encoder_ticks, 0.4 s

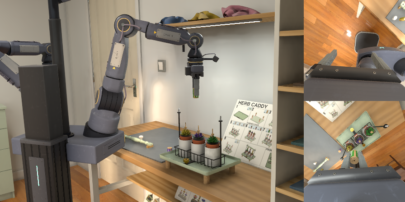R joints -38 9 -118 89 4 76 -15, 162 -581 350, 0 1 -100, -89 -45 -1, 23. L joints -34 -27 -18 126 -27 87 22, 221 269 338, 0 0 -100, 0 -100 0, 110. Torso joints 554. Base. Camera -1239 -980 564, 90 39 -17, 39 -92 -4
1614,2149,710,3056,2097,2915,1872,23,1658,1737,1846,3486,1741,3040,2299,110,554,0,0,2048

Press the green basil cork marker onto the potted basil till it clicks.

1528,1870,767,2937,1800,2921,2176,0,1658,1738,1847,3485,1741,3041,2299,110,553,0,0,2048
